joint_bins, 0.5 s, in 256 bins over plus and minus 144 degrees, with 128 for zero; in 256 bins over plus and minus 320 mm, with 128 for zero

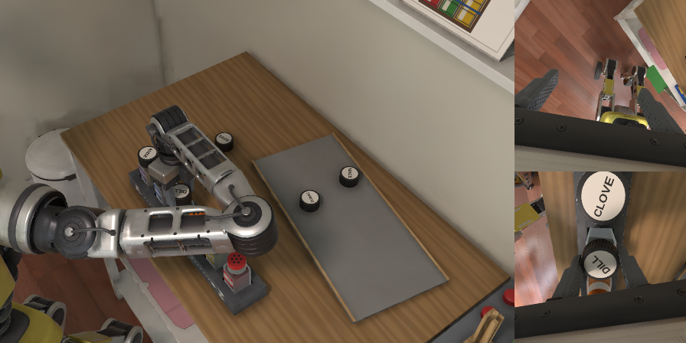R joints 126 77 -116 134 -78 91 166, 302 -282 936, 0 0 -100, 94 -35 0, 47. L joints -13 139 42 98 141 -99 37, 348 249 1169, 0 0 -100, 0 -100 0, 110. Torso joints 337. Base. Camera -479 -719 1973, 64 21 -74, 31 -95 0

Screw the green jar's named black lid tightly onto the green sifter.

128 128 128 128 128 128 128 134 128 128 128 128 128 128 128 255 128 128 128 128
